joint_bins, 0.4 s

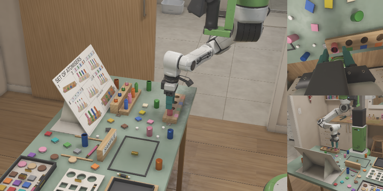R joints 72 61 -122 143 48 -96 74, 620 12 885, 0 0 -100, 6 -100 0, 46. Torso joints 494. Base. Camera 258 1530 1804, 27 -83 -49, -95 -32 2

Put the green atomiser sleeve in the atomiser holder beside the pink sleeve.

139 147 157 112 159 139 94 125 128 128 128 128
